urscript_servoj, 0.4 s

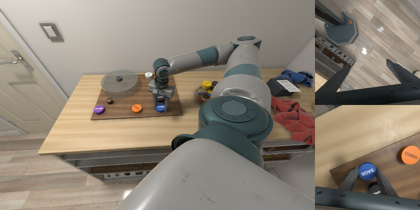R joints 75 84 -90 133 -101 81 -52, 381 -431 26, 0 0 -100, 98 21 0, 56. L joints -1 115 14 130 117 -84 41, 379 423 272, 0 0 -100, 0 100 0, 128. Torso joints 730. Base. Head -51 49. Camera 103 -60 573, 42 -51 -75, -77 -64 0
servoj([1.3166, 1.4729, -1.5699, 2.3285, -1.7653, 1.4088, -0.9092]) # right
rq_move(143) # right
servoj([-0.0192, 2.0088, 0.2511, 2.2607, 2.0507, -1.4591, 0.7241]) # left
rq_move(0) # left
set_torso([0.730])
set_base([0.000, 0.000, 0.0000])
set_head([-0.8815, 0.8483])

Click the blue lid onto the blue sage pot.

servoj([1.3605, 1.6341, -1.5066, 2.3170, -1.6623, 1.4575, -1.0912]) # right
rq_move(163) # right
servoj([-0.0162, 2.0080, 0.2504, 2.2623, 2.0511, -1.4604, 0.7253]) # left
set_base([0.000, 0.000, -0.0002])
